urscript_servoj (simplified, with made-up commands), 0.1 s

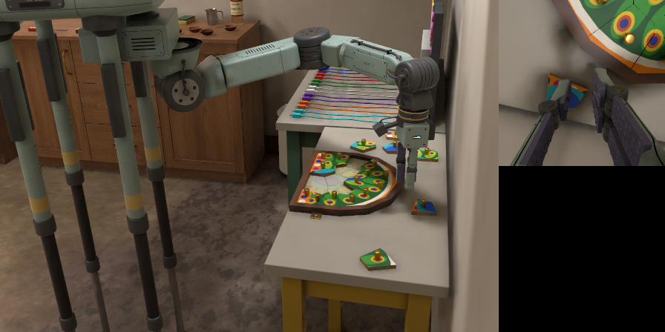R joints -22 98 89 86 -98 -92 -64, 759 -203 70, -1 0 -100, -1 100 0, 24. Torso joints 611. Base. Camera 447 -1404 707, -4 90 -44, 100 2 -5
servoj([-0.3910, 1.7132, 1.5553, 1.4949, -1.7188, -1.5998, -1.1187])
rq_move(205)
set_torso([0.611])
set_base([0.000, 0.000, 0.0000])

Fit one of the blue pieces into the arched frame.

servoj([-0.2962, 1.6913, 1.5704, 1.3493, -1.6885, -1.5945, -1.0593])
